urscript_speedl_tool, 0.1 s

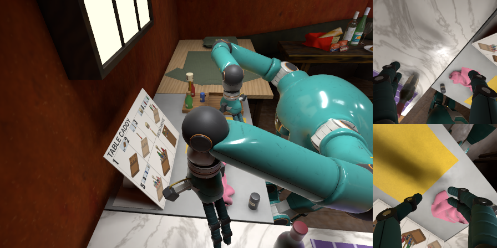R 152 559 693, 1 100 0, 65 -1 -76, 49, tips 0 -33 146, 12 32 147, -12 33 147. L 21 445 262, 0 100 1, -44 -1 90, 126, tips 0 75 145, 12 -74 147, -12 -74 147. Base. Camera 711, -2 61 79, 100 4 0

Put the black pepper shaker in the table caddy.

speedl(in_tool([-0.122, 0.218, 0.026, 0.00, 0.00, 0.00]), a=5) # right
rq_move(156) # right
set_thumb([0.000, 0.000, 0.000]) # right
set_index([0.000, 0.000, 0.000]) # right
set_middle([0.000, 0.000, 0.000]) # right
speedl(in_tool([0.000, 0.000, 0.000, 0.00, 0.00, 0.00]), a=5) # left
rq_move(0) # left
set_thumb([0.000, 0.000, 0.000]) # left
set_index([0.000, 0.000, 0.000]) # left
set_middle([0.000, 0.000, 0.000]) # left
set_base([0.000, 0.000, 0.00])
